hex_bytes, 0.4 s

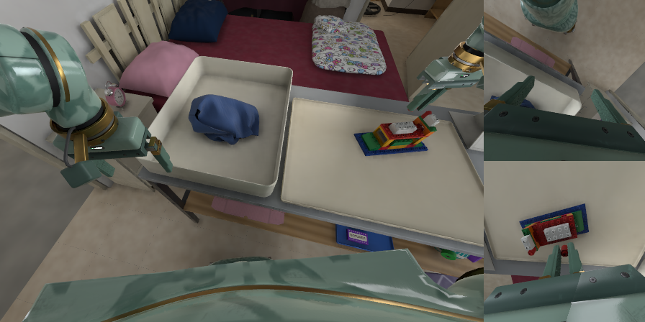R 498 347 388, 0 100 -1, -100 0 -8, 15. L -213 317 171, 0 100 0, -100 0 -8, 110. Base. Camera 512, 0 86 51, 100 0 0

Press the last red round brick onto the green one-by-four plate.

9934AF8307F37FB7DCEC4800800800800800800000800800800
